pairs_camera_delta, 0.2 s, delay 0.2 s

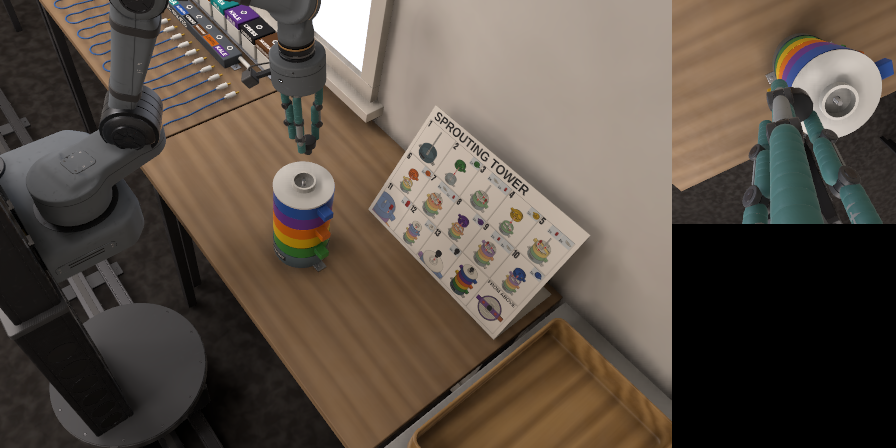R -66 -174 1151, 1 63 77, 82 44 -36, 37. Base. Camera 1092, 8 -60 -80

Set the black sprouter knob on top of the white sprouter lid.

position x=-2 y=+39 z=-57 rotation rx=+2.0 ry=-20.5 rz=-27.8 grip=-4 | base forward=+0 left=+0 turn_left=+0.0
